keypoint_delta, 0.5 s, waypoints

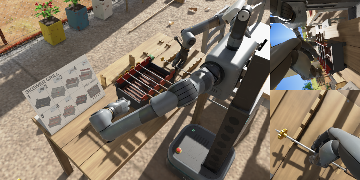R 272 1125 1285, -60 66 -44, 45 74 50, 18, tips 17 29 124, 25 64 125, 6 64 125, -14 65 121. L -90 904 735, -22 57 79, -95 4 -30, 34, tips 17 -22 123, 26 -72 125, 6 -72 125, -13 -40 66. Base. Camera 1165, -1 73 68, 100 1 0

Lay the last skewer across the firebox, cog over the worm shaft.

R495503496506510505498494495t500505500i499494500m500495500r500495500 L500499501495502497504502500t500501500i500500500m500500499r500500500 B500500500
